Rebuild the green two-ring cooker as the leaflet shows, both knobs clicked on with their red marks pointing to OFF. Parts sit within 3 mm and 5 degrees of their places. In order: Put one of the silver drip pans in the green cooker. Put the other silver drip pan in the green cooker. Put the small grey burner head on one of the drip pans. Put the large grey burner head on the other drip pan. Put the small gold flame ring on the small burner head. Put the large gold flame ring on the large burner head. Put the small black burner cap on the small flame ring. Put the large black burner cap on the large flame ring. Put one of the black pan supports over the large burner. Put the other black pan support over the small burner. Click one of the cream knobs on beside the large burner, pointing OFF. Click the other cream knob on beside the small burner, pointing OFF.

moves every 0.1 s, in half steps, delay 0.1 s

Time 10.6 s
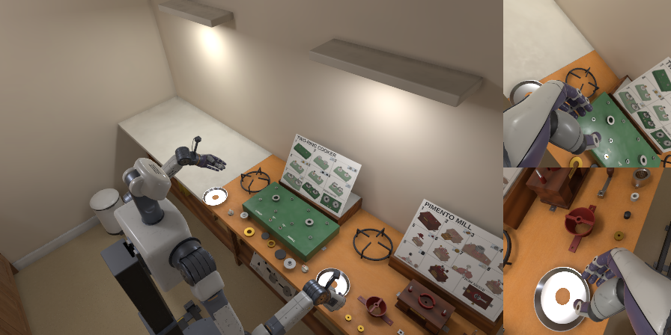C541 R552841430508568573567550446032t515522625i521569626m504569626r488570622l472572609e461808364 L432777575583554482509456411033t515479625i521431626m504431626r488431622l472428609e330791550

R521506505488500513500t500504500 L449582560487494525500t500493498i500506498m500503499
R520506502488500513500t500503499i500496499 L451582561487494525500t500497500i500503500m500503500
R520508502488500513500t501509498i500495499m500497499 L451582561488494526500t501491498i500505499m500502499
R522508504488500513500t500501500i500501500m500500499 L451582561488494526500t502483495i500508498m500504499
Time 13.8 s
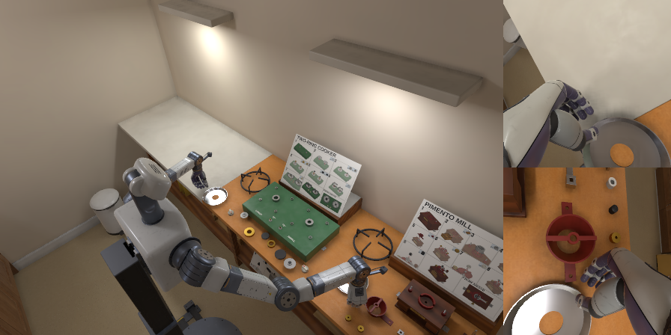C541 R577854433498587550503550413020t515529624i521565625m504564625r488565622l472567609e498790404 L390854623533587463557450435020t515470624i521436625m504436625r488435622l472433609e340789556

hold
hold
R500516510 L507516493
R499532522 L512532487
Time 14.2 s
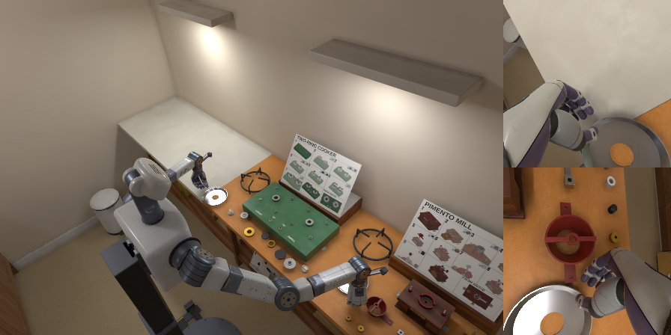C541 R577855432499587550503550413020t515529624i521565625m504564625r488565622l472567609e498790404 L390854623533587463557450435020t515470624i521436625m504436625r488435622l472433609e341789556

R500536524 L515538483
R501526518 L511528488
R501514508 L506516495
L502506497
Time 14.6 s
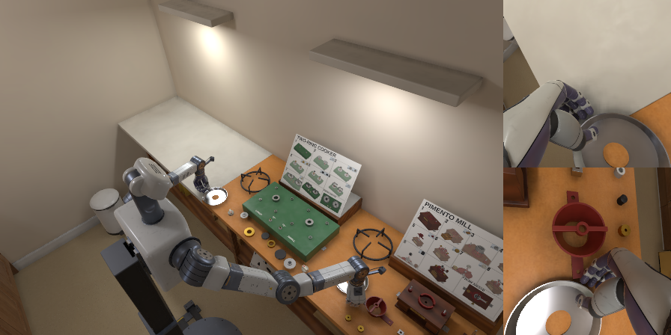C541 R577860437499587550503550413018t515529624i521561624m504564625r488565622l472567609e499788409 L392861620533587463557450435020t515470624i521436625m504436625r488435622l472433609e342792554

Ri500504501
Ri500505501 Li500499501
Ri500506502
R497506500t500505500i500500501m500495500r500495500l500495500 L502504501t500495500i500503500m500504500r500505500l500505500
R498506499i500499501 L500506503t500496500i500504500
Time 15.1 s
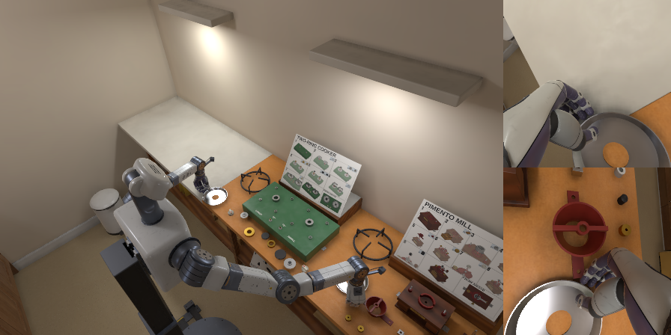C541 R577860437499587550503550413018t515529624i521560624m504564625r488565622l472567609e499788410 L392861620533587463557450435019t515471624i521437625m504437625r488435622l472433609e343792554

R500508497t500505500i500497501m500495500r500494500l500495500 Lt500496500i500504500m500505500r500505500l500505500
R500506497t500505500i500498501m500495500r500494500l500494500 L499504502t500496500i500503500m500504500r500505500l500505500
R500502497t500504500i501497500m500495500r500494500l500495500 L499504502i500504500m500504500r500505500l500505500
R501502496t500505500i501495500m500495500r500494500l501494500 L498504503t500496500m500504500r500506500l500505500
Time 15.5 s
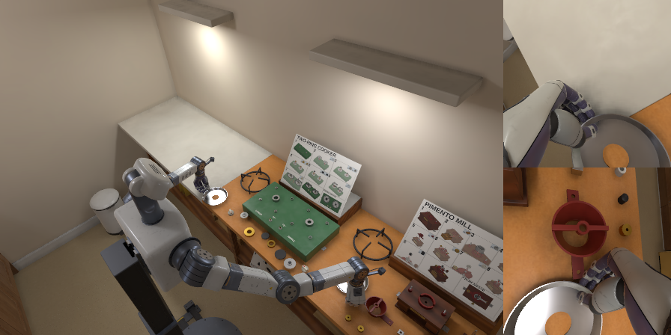C541 R577861436499587550503550413007t515535624i520556625m504558625r488558622l472560609e499788409 L392862620533587463557450435008t515466624i521443625m504443625r488441622l472439609e343792554

R501502496t500505500m500495500r500495500l501495500 L498502503t500496500i500503500m500504500r500506500l500505500
R501502496t500501500i500498500m500499500r500496500l500494500 L498502503t500498500i500503500m500504500l501504500
Rt501513495i499495497m500498498 L498502503t500501500i500503501
R500504497t503526488i499490495m500495497l500498500 Lt500494498i500501500m500501500r500503500l500503500
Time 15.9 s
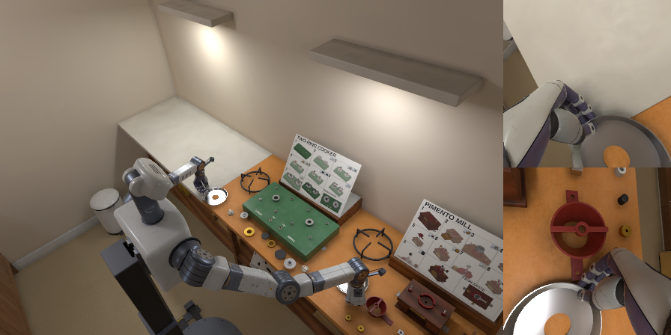C541 R577862435499587550503550413000t515537625i522553626m504553625r487551622l473553609e499788409 L392862621533587463557450435001t515463625i521447625m504448625r487448622l472446609e343792555

Rt504533483i498485493m501493496 Lt502480493i500505497m500503498l500503500
Rt504530484i498484492r501495498 Lt504469486i499511494m500506497
Rt504530485i500483492m501492496r501494497l500499500 Lt504468484i499514493m501508496
R500502500501500498500i501482492 L500500500498498499500i499516492m501510495l500501500
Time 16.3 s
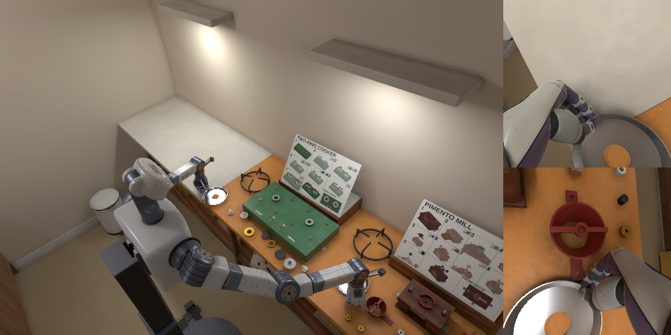C541 R577862435499587550503550413000t515542623i519553625m505552624r488550622l472551609e499788409 L392862621533587463557450435000t515460624i521448625m504448625r487451622l472449609e343792555

R500498500512500494500 L499496502495498489500
R498490499520500490500 L499490502492500480500r500501499
R496476502517498490500t503529485i501481491r500498499 L507474497494500481500t504471485
R492464514508496496500 L521464491
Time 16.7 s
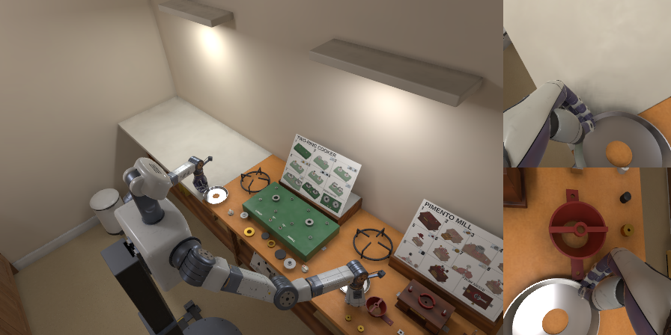C541 R577861435502583556505555417000t516542624i518554625m505552624r488547620l472550609e496792404 L392861621539583460554444437000t515459623i517447624m504448625r487451622l472450609e342792554

R488460533503492500500e497504493 L542458486e503492507
R485462548500490500500t501530485i497483492m499491496e500502503 L560460482i503518492m501507496
R480462562500488500500 L579460476
R474462573502486501500i498482491m500491495r500500501 L591460470
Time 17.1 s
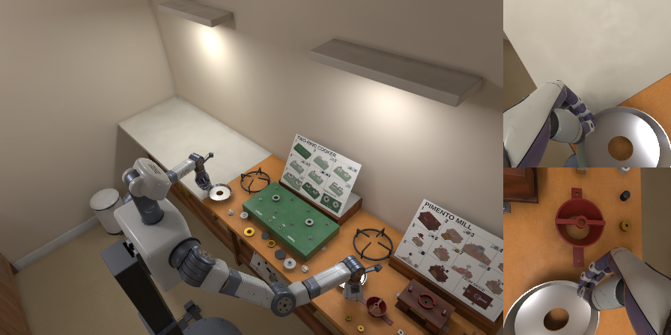C541 R574853441501581558510558419000t517541624i521553625m505552625r488546620l472550609e494794401 L399853619543581460552442437000t516459623i518447625m504449624r487452621l472450609e342791555

R472462583502482501500t502529485i503480491m501494497r501499500 L598462467
R469462587500482500500 L601464467t501471485m500508495
R467466590500482500500t500529484i499482491r500499499 L605468465
R467470590502482501500 L606470466
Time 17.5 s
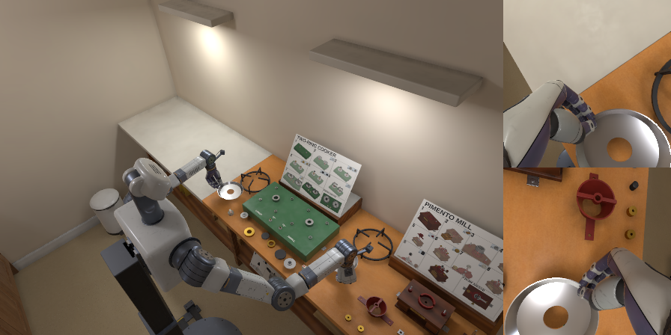C541 R568846457494581558519558421000t517541624i520554625m504551624r488546621l472550609e494795408 L419846612543581460552442437000t516459623i520447625m504449624r487452621l472450609e353792556

R467472593502482501500t500529485i501480491m501493496r500499499 L605472465
R467474593500482500500 L605474465
R466476591500482500500 L605476465
R465478593502482501500 L607478464
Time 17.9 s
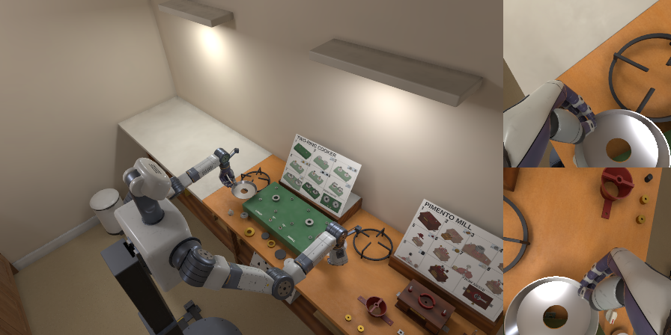C541 R561840476487581557528558424000t516542624i519554625m504551624r488546620l472550609e493794418 L441840606543581460552442437000t516459623i520447625m503449624r487452621l472450609e369791556

R467482593502484501500e500480554 L606482466
R467486593503484500500 L605484465
R469490587501484498500 L601488467
R470494579500484500500 L598492467t501472486
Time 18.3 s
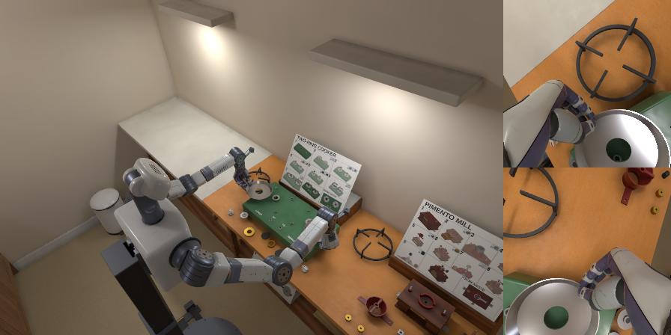C541 R553836495480581555537558428000t516541624i520554625m504551624r488546620l472550609e493790429 L463836599542581459552442437000t516459623i520447625m503449624r487452621l472450609e388786553

R473500567500488500500 L584500472
R480508555502490501500 L569506476
R485516538502492501500 L547516482
R491520523 L530520490
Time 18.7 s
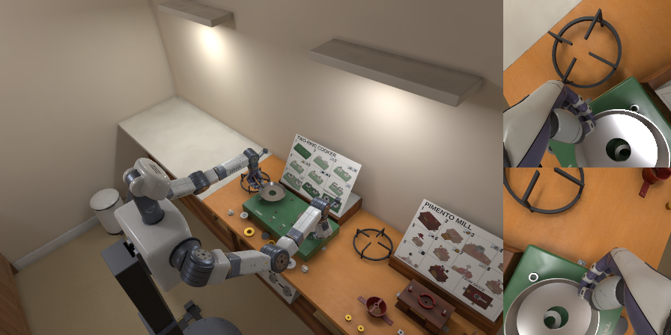C541 R547836509475581553544558432000t516541624i520553625m504551624r488546620l472550609e491786440 L481836593542581459552441437000t516459623i520447625m503449624r487452621l472450609e405778548

R496514509 L512514497
R498504503t499529485 Lt500472486i500518491m502508496
L500500500501502498500
hold
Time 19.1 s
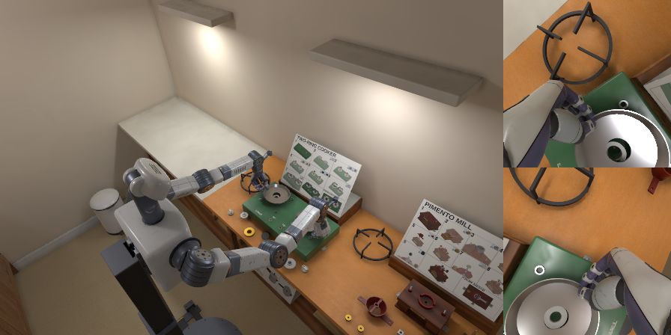C541 R546839512473581552545559433000t516541624i520553625m504551624r488546620l472550609e490784443 L485839592543581460552442437000t516459623i519447625m504449624r487452621l472450609e410774546

hold
hold
R501504498504496501500 L501500498498504496500
R502508497510492503500 L499504494498514489500
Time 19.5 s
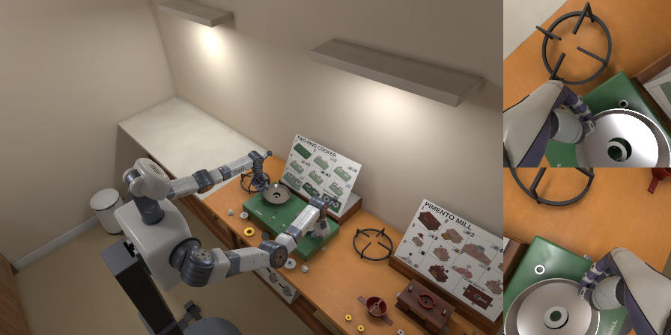C541 R546839512473581553545559433000t516541624i520553625m504551624r488546620l472550609e490784443 L485839592543581460551442437000t515459624i518448625m505449624r487452621l472450609e410774546

R502510497516490505500 L497506493497520483500
R502506497513492502500 L494508495498514489500
L498508499
R500506500t498528485 L500510500t499472486i501519491
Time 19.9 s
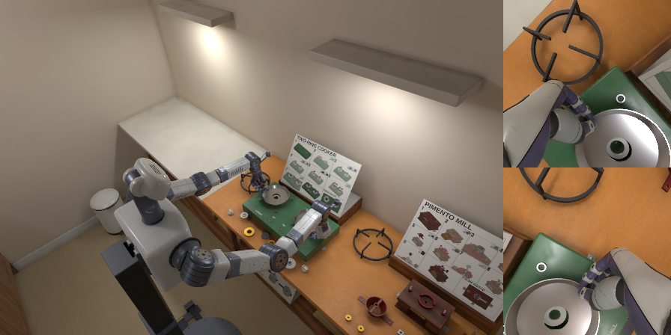C541 R546841512469576557548565440000t516541624i520553625m504551624r488546620l472550609e490787440 L484840591544577454539437433000t515459624i518448624m505449624r487452621l472450609e405780547

R500510500 L501512498
R500512500 L500512500
R500512500 L498512499i498515492m499510495
R499512502 L500510500
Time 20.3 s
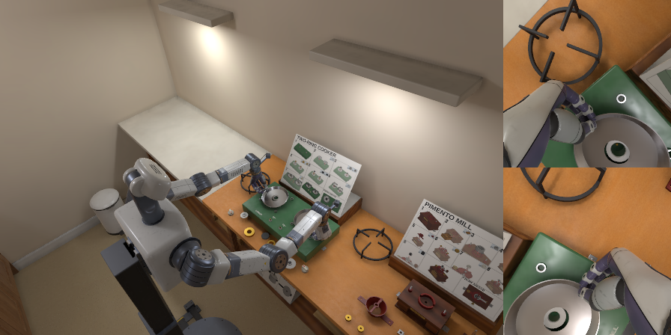C541 R546842512469575558548565441000t516541624i520553625m504551624r488546620l472550609e490787440 L484842591544577454539437433000t515460624i522449624m505448625r487452621l472450609e405780546

R499512502 L500512500i496512494r501505498
R500512500 L501512498t500471486i493508497
R500514500 L501514498t501471486i494510495
R500512500 L500512500i497516492
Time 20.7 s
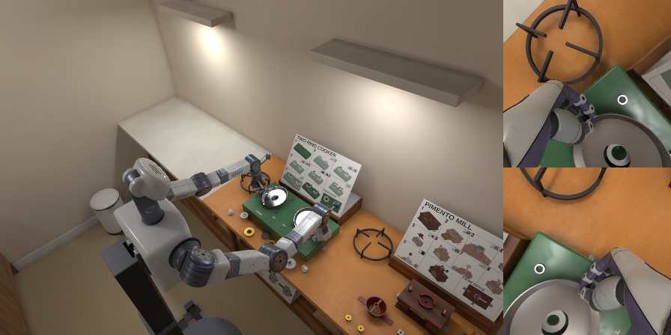C541 R546844512469575558548565441000t515541623i520553625m504552625r488546620l472550609e490787440 L484844590545577454539437433000t514459623i523448625m502448625r487452621l472450609e406779546

Lt501474487i498520490
R500508500499500502500 L500506500i500521489r500499501
Li503521490m502507496r500499500
Li500520490
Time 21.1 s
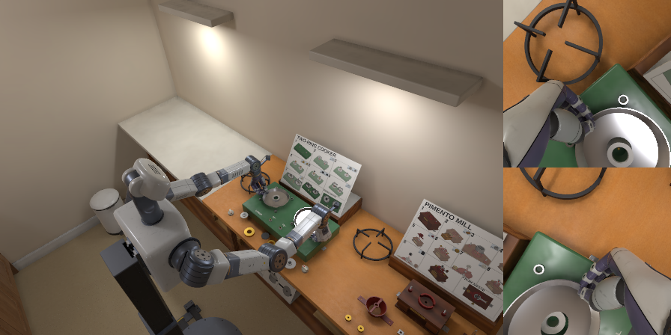C541 R546845512469575558548565441000t515541623i520553625m504551624r488546620l472550609e490787441 L484845590545577454539437432000t515459624i519447625m503450624r488455620l472450609e407779546

R499508502t499525488i500483491m500493496r500499500 Lt500475488i499516492
Rt498512496i500492497m500497499r500499500 Lt499488496i500507497m500503499
Rt500499500i501500500m500501500r500501500 L504504501t499500500i499499500m499500500r500500501
R499504502t500498500i501502500m500503500r500503500l500503500 L503502500t499502500i499497500m499497500r500497501l500497500
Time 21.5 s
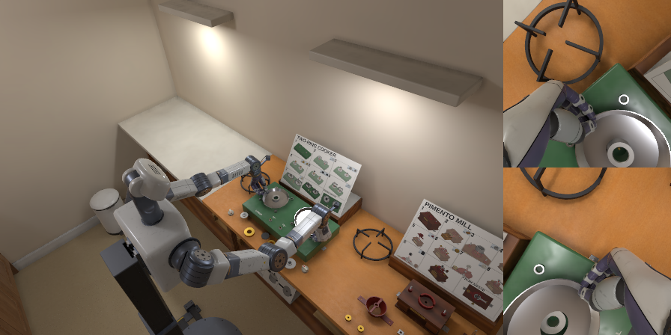C541 R546845512469575558548565441000t515541624i518553625m504551624r488546620l472550609e490786441 L484845590544577454539437433000t516460624i522448625m503450624r488455620l472450609e407779546

R499500502t500497499i500504499m500506500r500506500l500505500 L501498498t500503499i500495500m499495500r500495500l500495500
R501494496t499492499i501511500m500512501r500511500l499515500 L496494502t500509499i500490500m500486501r499481502l499485500
R504486488t499490500m500515502l500513500 L491486509t500509500m500487501r499484501l500487500
R504478481501496496500t499494501i501505501m500514502r500510501 L486480509506498499500t500506501i500495501m501486501e467516515
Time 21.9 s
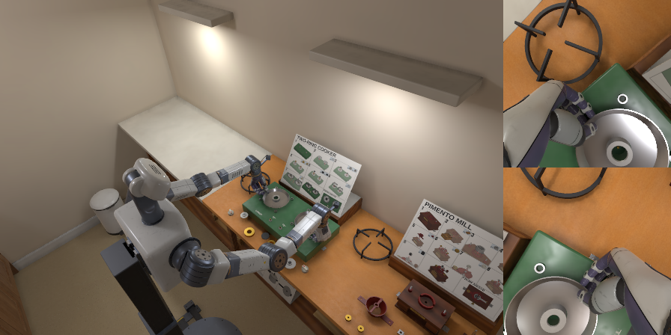C541 R546845512468575557548565441006t516536623i520559625m504555623r488552620l472557610e490787441 L484845590544577454539437433007t515465624i521441625m502445624r488447621l472443609e406780546

R501474478504490491500m500510501r500508502 L484474505514496498500t500501501m501490501l501496500
R494470478506484485500m500501500l500501500 L481472496522496496500m501499500
R485470479507480480500m500496500 L479474485527494497500m501504501l500499500
R476474485506478477500 L480482476530494497500
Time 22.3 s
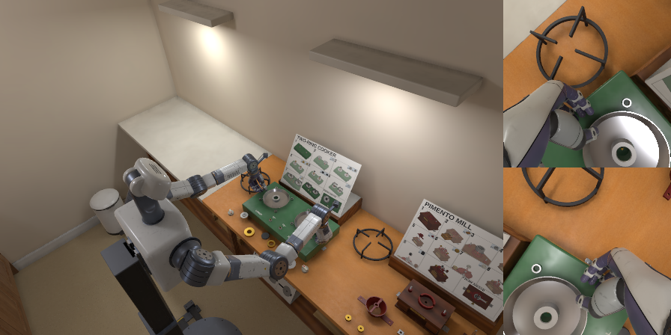C541 R546840508469576557555563445022t515529624i520564626m504569625r488563622l472566609e489792433 L481840592546580462540443428022t515470625i521436626m504431625r487436621l473434609e397786548

R471480489506478477500e487534446 L485488469530492497500
R469486492505478479500 L491496469528492496500
R468490497506480482500 L493500468527494497500
R478496499504486488500 L496502478518496499500
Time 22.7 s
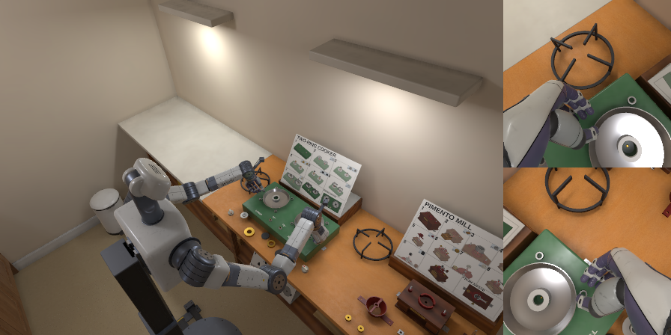C541 R541835505473578556572555458020t515530624i520564626m504564625r488564622l472566609e487799423 L478837587549585482543458420019t515470625i521436626m504436626r487436621l472433609e387794546

R491498499502494494500 L498500489
hold
L502502501500500500500
hold
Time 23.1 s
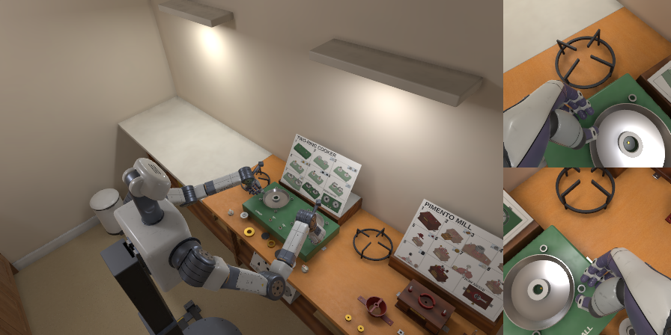C541 R538834505474579556578551463020t515530624i520564626m504564625r488564622l472566609e485802419 L478837584550586491544465417019t515470625i521436626m504436626r487436621l472433609e385797545

hold
Lt500501500i500499500m500500499
Lt499507501i499492502m500506496r501502499
Lt499520502i497477502m501517482r501514490l502508497
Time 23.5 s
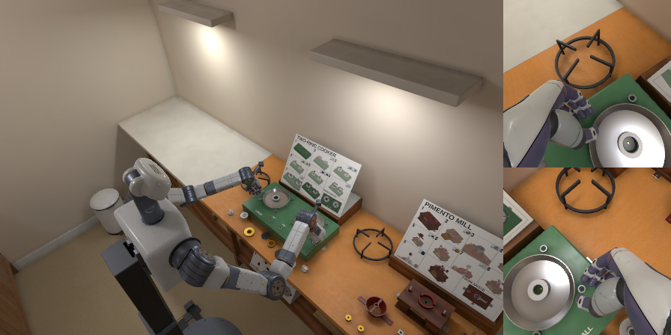C541 R538834505474579556578551463020t515530624i520564626m504564625r488564622l472566609e485801419 L478837584550586491544465417020t515470625i521436626m504436626r487436621l472433609e385797545

Lt500532500i496466499m501519466r502524471l505521485
Lt500533497i495469496m501512458r502519457l507527466
Lt501523496i498481496m500503472r501508462l504517459
Li498493498m501500486l500503471
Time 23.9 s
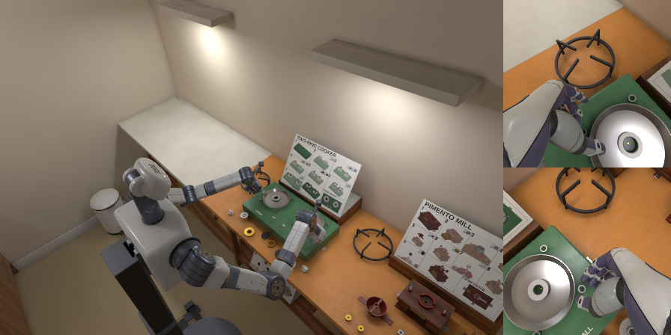C541 R538834505474579556578551463020t515530624i520564626m504564625r488564622l472566609e485801419 L478837584550586491544465417057t515501625i517401626m505457589r489460590l478456591e385797545

Lr500499490l500499486
Lt500501500r500499496
Lm500500499r500500498l500500498
Rt500499500i500501500m500499500 Lr500500499l500500498
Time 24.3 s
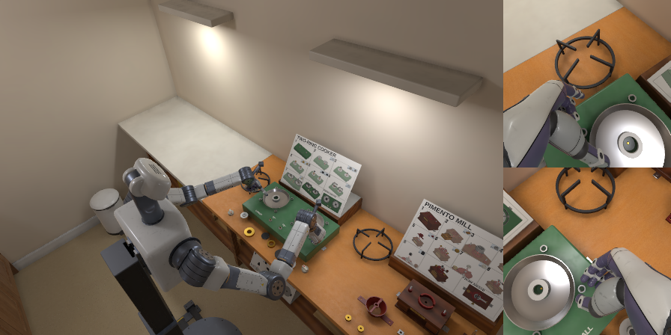C541 R538834505474579556578551463020t515530624i520564626m504564625r488564622l472566609e485801419 L478837584550586491544465417072t515513623i515394624m506457575r490460567l479461561e385797545

Rt500492502i500511502m500492494r500497498 Ll500500499
Rt500477502i498526502m501482479r501483486l503489495
Rt501468500i496532499m502483464r502474465l506477481
Rt501468497i495528496m502491463r502482455l507474463
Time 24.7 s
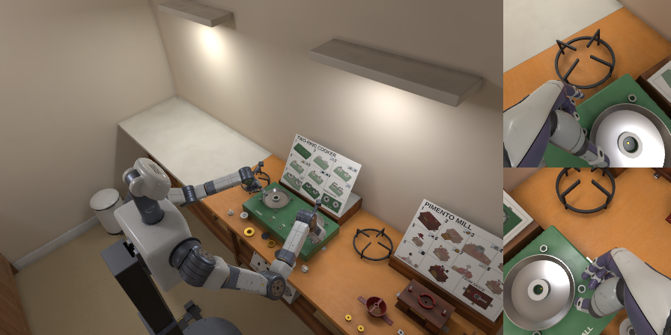C541 R538834505474579556578551463031t514520626i520577628m504554616r488557617l473563608e485801419 L478837584550586491544465417072t515512623i515394624m506457574r490460566l478461560e385797545

Rm501498474r501494466l504487462
Rr500501484l501497476
Rm500499495r500502494l500501488
Rr500501496l500500495
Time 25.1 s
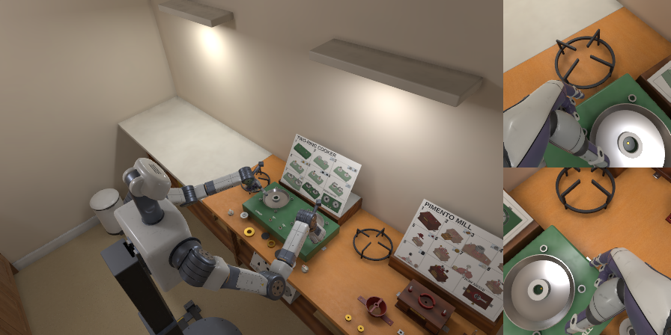C541 R538834505474579556578551463071t515489623i515605624m506544577r490539571l479539566e485801419 L478837584550586491544465417072t515512623i515394624m506457574r490460566l478461560e385797545

Rr500501497l500501497
Rl500500498
hold
hold
hold
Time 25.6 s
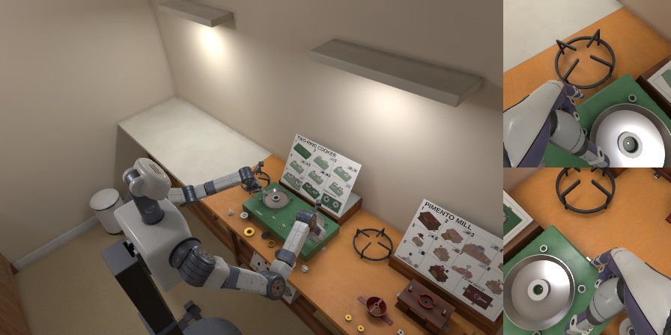C541 R538834505474579556578551463071t515488623i515605624m506543575r490540566l479539560e485801419 L478837584550586491544465417072t515512623i515394624m506457574r490460566l478461560e385797545

hold
R485504487502494494500t500509501i500491501 L487498488504500501500t500490502i500510502
R468506472505486486500 L474496474508498499500t500488502i500511502
R452510458505480479500t500508501i500492501 L459494461514496498500t500486501i500515501
R443508449508478476500 L451492452517496497500t500490500i500511500
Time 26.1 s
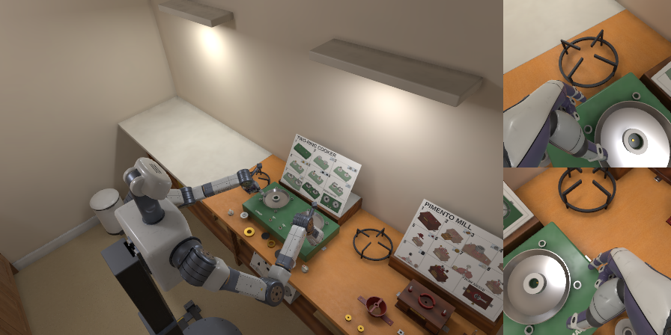C541 R534835501476579556583547469059t516496624i515596625m506543575r490540566l479539560e483804414 L474837581551586495545468417056t515502625i515405626m506457574r490460566l478461560e382799544

R438512445509474474500t500508501i500492501m500500498r500500499l500500499 L441494445520496497500t500497500i500499500
R437514444507474473500t500501500i500499500m500500499r500500499l500501500e464516390 L433496439521496498500t500493500i500508500m500500499r500500499l500500499e432526488
R437516447507474473500t500506500i500495500m500500499l500500499 L431504435523494499500t500498499i500503499m500499500l501500500e433524486
R437518447509474474500t500498499i500503499m500500501r500500501l500500501 L433514436524494498500i500502499m500499500e437524481
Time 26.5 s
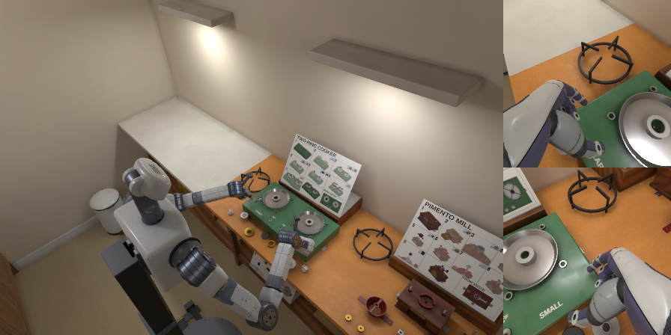C541 R522838490481581556594531487051t516501625i515591626m506543574r490540565l479539559e476810394 L462835570552585508547480414043t515493625i515415626m506457574r490460566l478461559e369805542

R437522447509472474500 L442534443524494498500t500494500i500505500m501500500e446526473
R443526449509474474500i500503500 L456552458521494498500t499500500i500499500m500501500e458522472
R453542459506474475500 L474562474518496499500t500501500
R467554471506476477500 L489562487516496499500
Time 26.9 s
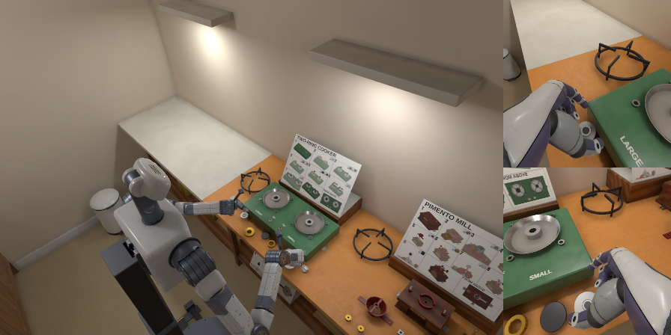C541 R510843479485580558599513507054t516500624i515593625m506543574r490540566l478539560e468809373 L451843560552582524551493414039t515490624i515416625m506457574r490460566l479461560e358810537

R480554483506480482500 L498550496513496499500t500501500
R490544493505486486500 L501538498508498499500
R498524499503492492500 L500520500506500499500
R500510500
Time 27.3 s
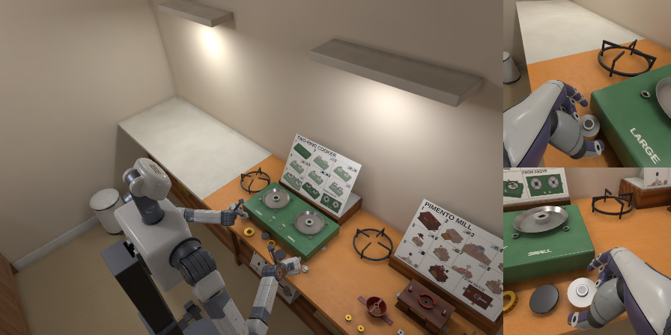C541 R507852476488580559598501520054t516500624i515593626m506543574r490540566l478539560e462807364 L451852559552579532552500415042t515492624i515414625m506457574r490460566l479461560e357812532

hold
hold
R504516505 L499516504
R506530509 L498532506
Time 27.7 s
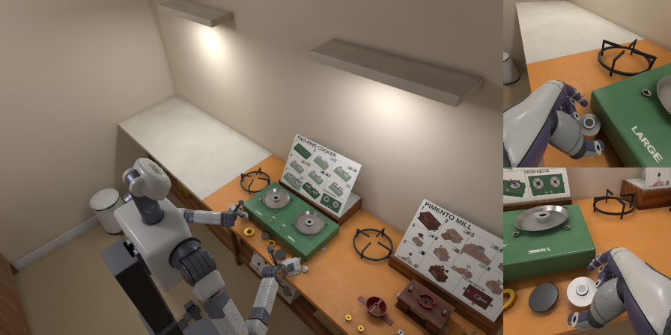C541 R507853476488580559598500520054t516500624i515593626m506543574r490540566l478539560e461807364 L450853559552579532552500415042t515492624i515414625m506457574r490460566l479461560e357813532

R504534508 L496536505e500502497
R502526504 L498528503e501500498
R500516500 L499516502e502500501
hold
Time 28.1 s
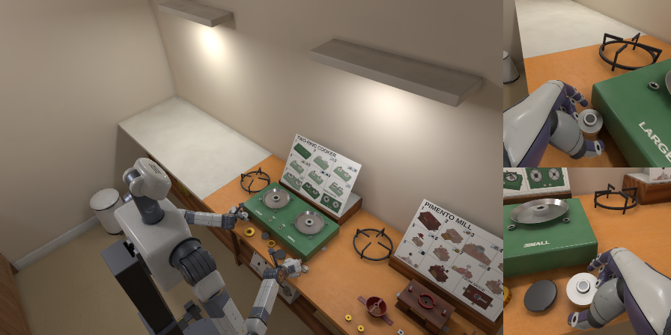C541 R508859478487580559598500520054t516500624i515593626m506543574r490540566l478539560e460809367 L450859560552579532552500415042t515492624i515414625m506457574r490460566l479461560e357813531

hold
hold
hold
R502500501t500514501i500489500 Lt500488500i500513500
L499500502
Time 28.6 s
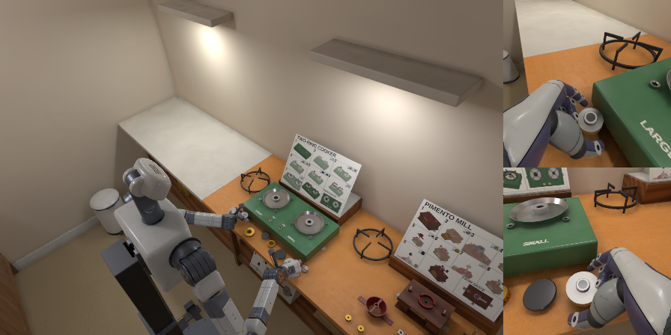C541 R507860477488580559598500520053t516500624i515593626m506543574r490540566l478539560e460810367 L450860560552579532552500415041t515492624i515415625m506457574r490460566l479461560e357813531

R502500501t500512500i500489500 Lt500489500i500512500
R502500501t500509500i500490500 L499500502t500491500i500505500
R504500501t499500500i500496500m500500499r500500499l501500499 L499500502t500501500i500502500
Rt500507499i501491499m500500497r500500497l501500497 L498500503t501495498i501509498m500499498r500499498l500500498
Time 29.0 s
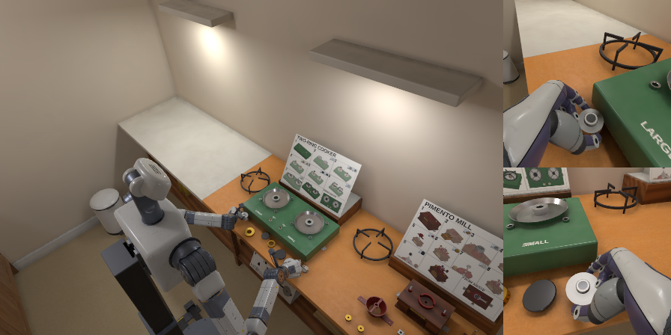C541 R508860478488580559598500520035t515512625i515581626m506543574r490540566l478539560e460810367 L450860560552579532552500415025t515481625i515425626m506457574r490460566l479461560e357813532

Rt501515498i502485498 Lt501488497i502516496m500500497r500500497
Rt501516498i501486498m500500497r500500497l501500497 Lt501484497i502516497m500500497r500500497l501500497
Rt501520497i501482497m500500497r500500497l501500497 Lt501482497i502516497m500500497r500500497
Rm500500497r500500497 Lm500500497r500500497l501500498
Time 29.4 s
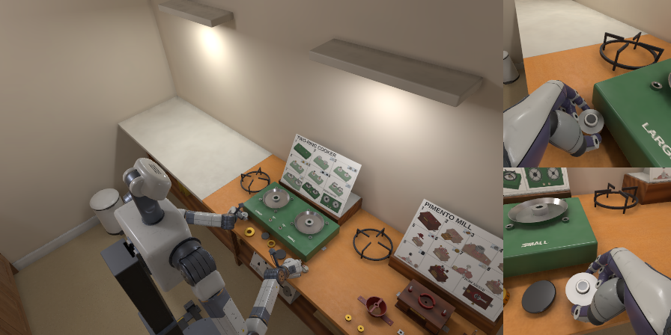C541 R508860478487580559598500520035t515512624i515580625m506543571r490540563l479539556e461810367 L449860561552579532552500415024t515481624i515428625m506457571r490460563l479461557e356813532

Rm500500497r500500497l500500498 Li502517496m500500497r500500497l500500498
Rt502518497m500500497r500500497l500500498 L502488501m500500497r500500497l500500498
L502468501500504500500
Rm500500497r500501498l500501498 L500446500500510500500t502483497m500500497r500499498l500499498
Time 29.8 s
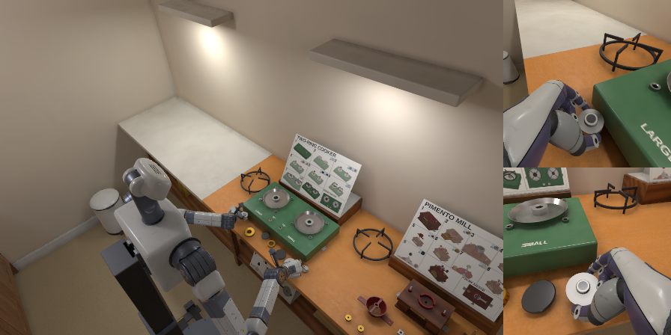C541 R508860478488580559598500520034t515513624i515580625m506544567r490540559l479539553e461810367 L450858561552579532552500414024t515481624i516428625m506457567r490460559l479461554e356813532

L499426502500518500500e475476534
L507414500500526500500e478470544
Rt501519498m500501498r499501499l500501499 L522406496500532500500m500499498r500499498l500499498e489468546
L548418485500534500500e514474535
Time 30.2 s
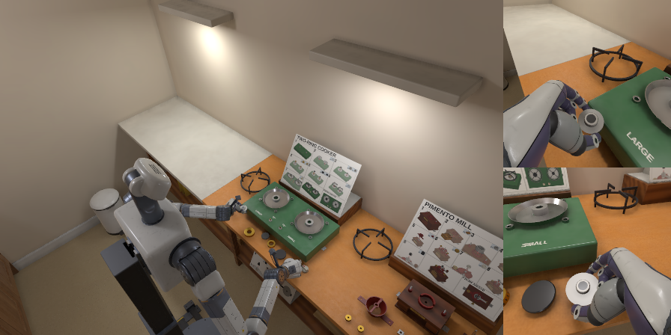C541 R508860478488580559598500520034t516513624i515580625m506544564r490541558l479540552e460809367 L451843560556579524539500408024t515481624i516428625m506457564r490459558l479459552e353809538

L576444476500536500500e541482522
Rr500501499l500501499 L595470468500536500500m500499499r499498499e560492509
L603484466500536500500e566494504
L605490465500534500500e569492500
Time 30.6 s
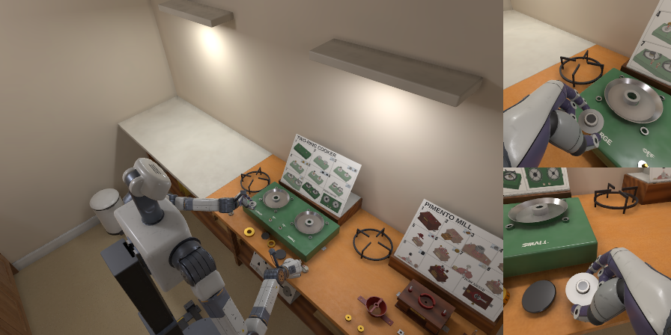C541 R508860478488580559598500520035t516512624i515580625m506545563r490542556l478542551e460810367 L467832555560579509515500401025t515481624i516428625m506455562r490458556l478459551e359805543

L603494466500534500500e570488499
L603498466498534499500e568486498
L603500466498534499500e570484496
L605500468501534498500e572480493
